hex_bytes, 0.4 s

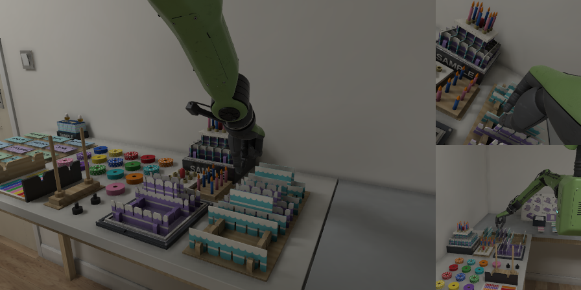R 53 255 662, -3 99 14, 48 -11 87, 0, tips 15 36 125, 16 58 125, 6 43 74, -10 40 66. Base. Camera 367, 0 29 96, 100 0 0

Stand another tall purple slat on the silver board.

5EE82969F84C8D37CAFFC800800800800800800800800800800800800800800800
